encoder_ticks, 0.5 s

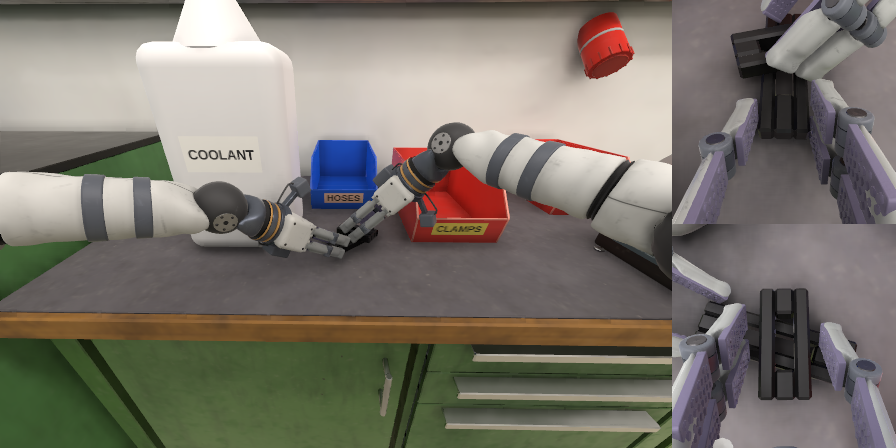R joints 125 22 84 58 -63 -57 -27, 634 -41 45, 34 55 -76, 85 -53 0, 50. L joints 133 33 65 94 90 21 20, 591 17 29, 55 -61 -57, -74 -68 2, 36. Torso joints 370. Camera 161 1 304, 88 1 -48, 1 -100 0
3468,2293,3006,2703,1326,1396,1745,50,3560,2426,2792,3115,3076,2291,2271,36,370

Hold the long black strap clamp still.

3550,2379,3003,2796,1351,1344,1776,70,3586,2456,2789,3157,3068,2302,2289,56,370
